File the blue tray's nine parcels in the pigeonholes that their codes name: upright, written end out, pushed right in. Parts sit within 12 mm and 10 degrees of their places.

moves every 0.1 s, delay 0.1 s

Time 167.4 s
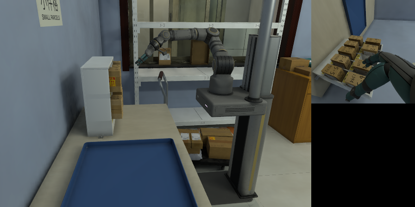C520 R477557578429569512484500401080t512493604i518585605m504585606e587523621

hold
hold
hold
hold
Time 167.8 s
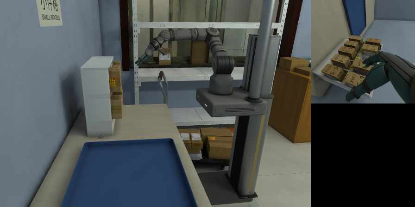C520 R477557578429569512484500401080t512493604i518585605m504585606e587523621

hold
hold
hold
hold
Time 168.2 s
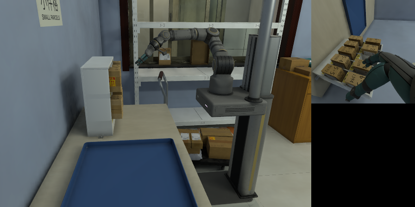C520 R477557578429569512484500401080t512493604i518585605m504585606e587523621

done
